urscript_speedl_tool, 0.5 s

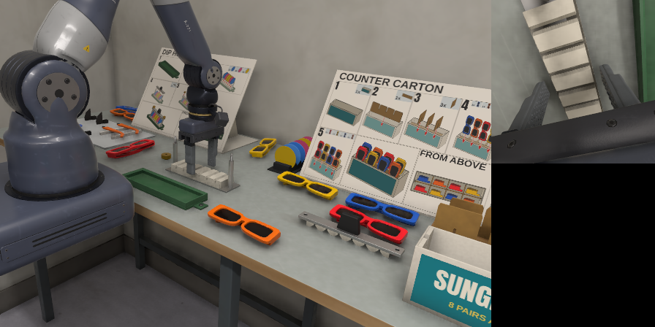R -90 345 895, 0 100 0, -59 0 -80, 65. Base. Camera 1180, 2 35 94, 100 -5 0

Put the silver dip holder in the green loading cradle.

speedl(in_tool([0.001, 0.000, 0.016, -0.01, 0.01, 0.00]), a=5)
rq_move(105)
set_base([0.000, 0.000, 0.000])
